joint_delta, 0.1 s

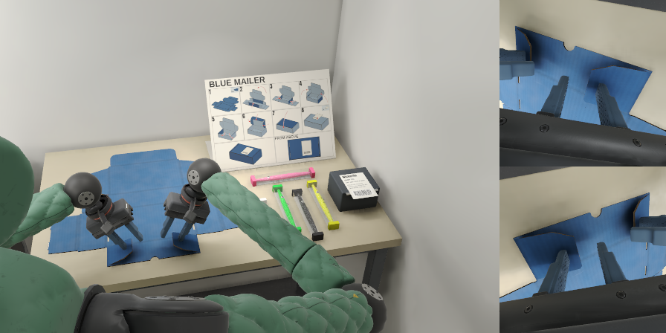R joints 43 38 -51 102 78 -86 35, 730 -124 894, -11 43 -89, -21 87 45, 41. L joints 43 30 -57 109 59 -79 75, 703 -16 894, 11 -43 -90, -21 87 -44, 40. Torso joints 772. Base. Camera -293 -334 1880, 81 1 -59, 2 -100 2

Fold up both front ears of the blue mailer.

R546508491516481446529500 L545504501513527416524500 B500500500
